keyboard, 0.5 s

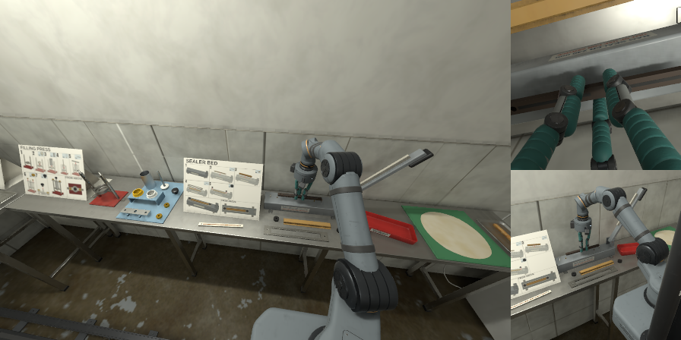R 234 671 614, 0 100 1, -93 1 -37, 25. Camera 776, 0 63 78, 100 0 0

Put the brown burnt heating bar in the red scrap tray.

> d100 r7 s72 e5 x6
